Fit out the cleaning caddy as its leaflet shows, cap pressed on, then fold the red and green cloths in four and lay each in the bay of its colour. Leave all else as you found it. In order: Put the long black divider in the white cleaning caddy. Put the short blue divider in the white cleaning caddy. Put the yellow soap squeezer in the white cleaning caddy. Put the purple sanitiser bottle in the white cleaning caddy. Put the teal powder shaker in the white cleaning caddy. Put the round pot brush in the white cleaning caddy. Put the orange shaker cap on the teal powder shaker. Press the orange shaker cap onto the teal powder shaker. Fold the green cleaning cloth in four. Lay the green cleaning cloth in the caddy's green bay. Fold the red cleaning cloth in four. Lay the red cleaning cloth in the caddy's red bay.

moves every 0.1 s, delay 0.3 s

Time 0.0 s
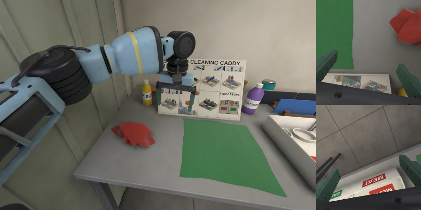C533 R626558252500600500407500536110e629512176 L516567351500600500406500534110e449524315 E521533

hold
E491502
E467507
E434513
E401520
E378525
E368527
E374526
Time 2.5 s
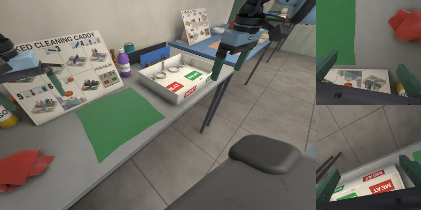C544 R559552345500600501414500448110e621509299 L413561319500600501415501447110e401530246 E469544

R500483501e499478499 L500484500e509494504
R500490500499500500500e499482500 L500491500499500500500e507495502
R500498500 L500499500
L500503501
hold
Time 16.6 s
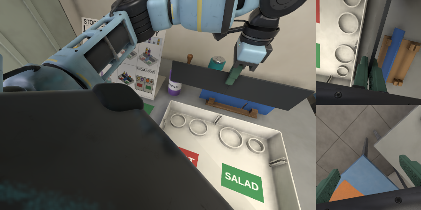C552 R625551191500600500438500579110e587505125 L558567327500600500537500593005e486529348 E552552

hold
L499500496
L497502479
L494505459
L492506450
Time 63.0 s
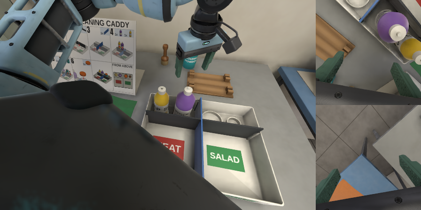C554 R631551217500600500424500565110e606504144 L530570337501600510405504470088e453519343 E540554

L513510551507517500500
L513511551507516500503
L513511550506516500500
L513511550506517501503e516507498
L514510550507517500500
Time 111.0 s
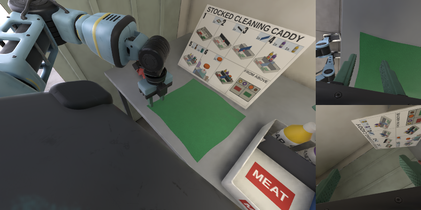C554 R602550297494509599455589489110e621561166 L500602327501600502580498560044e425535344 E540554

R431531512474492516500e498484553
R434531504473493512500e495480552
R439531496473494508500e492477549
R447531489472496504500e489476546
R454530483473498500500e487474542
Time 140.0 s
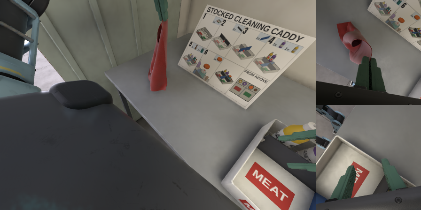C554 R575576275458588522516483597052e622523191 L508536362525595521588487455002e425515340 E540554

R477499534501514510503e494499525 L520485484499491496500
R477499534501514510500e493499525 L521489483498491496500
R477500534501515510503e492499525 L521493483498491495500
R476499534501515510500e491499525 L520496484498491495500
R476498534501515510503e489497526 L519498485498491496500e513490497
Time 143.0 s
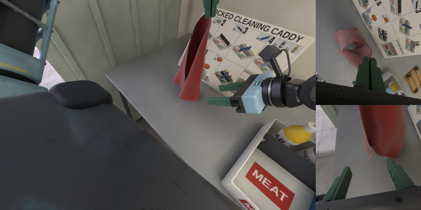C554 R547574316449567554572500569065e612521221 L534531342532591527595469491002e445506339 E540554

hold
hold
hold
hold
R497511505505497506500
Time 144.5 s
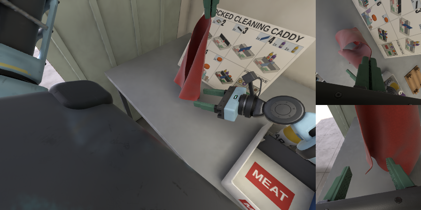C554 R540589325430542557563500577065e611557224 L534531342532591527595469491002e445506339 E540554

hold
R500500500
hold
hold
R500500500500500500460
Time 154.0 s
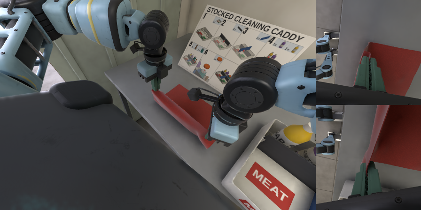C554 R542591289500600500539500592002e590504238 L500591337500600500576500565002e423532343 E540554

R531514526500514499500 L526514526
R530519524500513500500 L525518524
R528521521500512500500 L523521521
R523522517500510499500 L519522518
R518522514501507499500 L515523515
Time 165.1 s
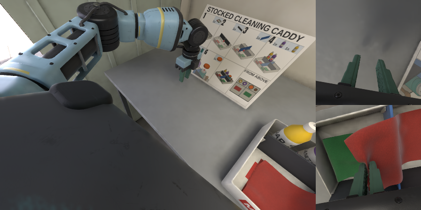C554 R612584223500600500435500576006e616532147 L533607367499600500576501565030e461539345 E540554

R475503529e508482537
R476506528
R477511527
R478516526
R478520524
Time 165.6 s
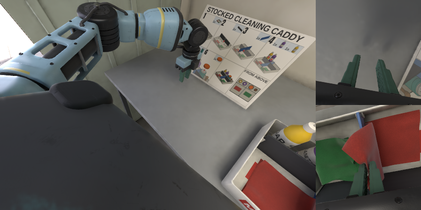C554 R601585236500600499435501576006e620525160 L533607367499600500576501565030e462539344 E540554

R481523521e502500534
R484524518
R487524515
R490525512
R492526510
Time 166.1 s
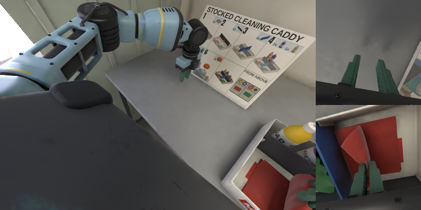C554 R590595249500600499436501576006e623523181 L533607367499600500576501565030e462539344 E540554

R492525508500500500510
R493515507
R494505507501499500513e499500510
R494501508e498497510
R492501509500500500500
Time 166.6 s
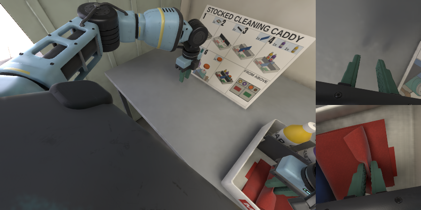C554 R584609255500600499436501576016e623529193 L533607367499600500576501565030e462539345 E540554

R490501511
R489502513
R489502513
R489501513
R492492509
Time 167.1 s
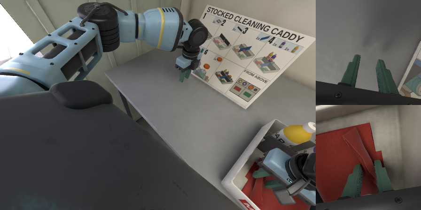C554 R580609260500600499435501576024e621529200 L533607367499600500576501565030e462539345 E540554

R496482505
R499474502e498485497
R499472501e498484496
R500481500e499489496
Re500497498
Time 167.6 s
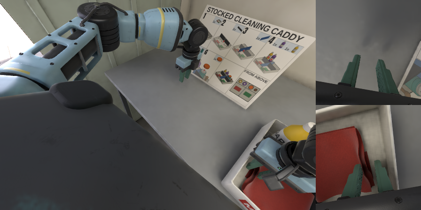C554 R576605265500600499435501576024e619528207 L533607367499600500576501565030e462539344 E540554

hold
hold
R500481501
R500463500
R500456498e496478491
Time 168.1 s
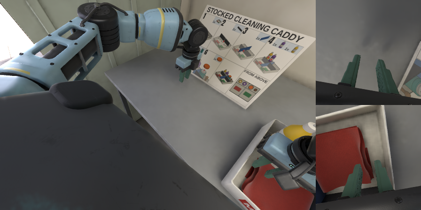C554 R576599265500600499435500576024e619523206 L533608367499600500576501565030e462540345 E540554

R501459494500500500510e496478488
R501462485
R502467475499500500519
R502471464
R502475456500500500513
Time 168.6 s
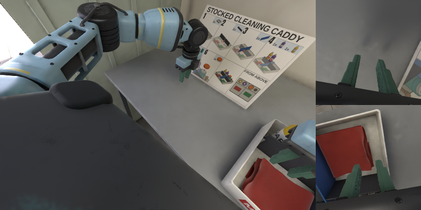C554 R576579264500600500435500576034e618515201 L533607367499600500576501565030e462540344 E540554

R503477452
R503479454e502509455
R502488471e501509474
Re500504494
R500500500
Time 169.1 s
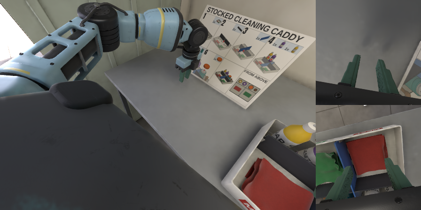C554 R577563240500600501435500576060e619513175 L533607367499600500576501565030e462539345 E540554

hold
hold
hold
hold
hold
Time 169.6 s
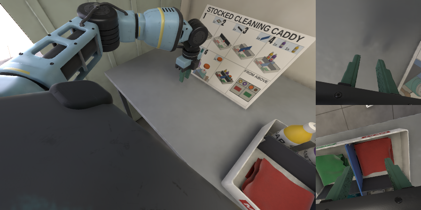C554 R577562237500600500435500576060e620514173 L533607367499600500576501565030e462539344 E540554

hold
hold
hold
hold
hold
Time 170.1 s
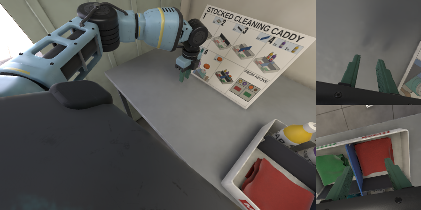C554 R577562237500600500435500576060e620514173 L533607367499600500576501565030e462539345 E540554

hold
hold
hold
hold
hold
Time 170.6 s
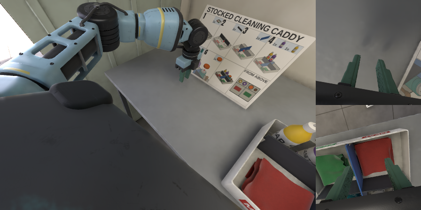C554 R577562237500600500435500576060e620514173 L533607367499600500576501565030e462539345 E540554

done
